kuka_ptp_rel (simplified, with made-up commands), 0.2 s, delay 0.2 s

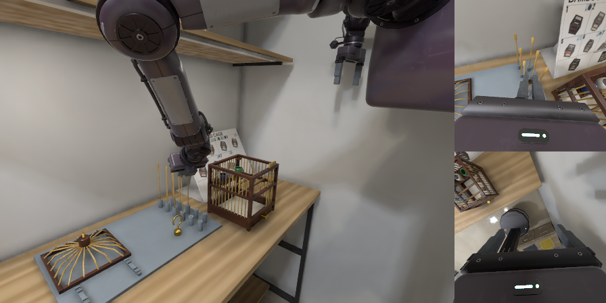R joints -17 139 23 111 -68 42 138, 439 -312 528, 0 0 -100, 0 -100 0, 110. L joints 69 61 -114 94 2 -30 101, 594 304 203, 75 -3 -66, -2 -100 2, 7. Torso joints 944. Base. Camera -112 544 487, 83 -50 -27, -51 -86 4

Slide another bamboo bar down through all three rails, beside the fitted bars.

R: PTP_REL {A1 0.08, A2 -0.06, A3 -0.02, A4 0.08, A5 -0.03, A6 -0.02, A7 0.01}
L: PTP_REL {A1 1.67, A2 2.34, A3 1.44, A4 3.11, A5 -3.00, A6 -0.65, A7 0.14}
L: GRIP(4.2)
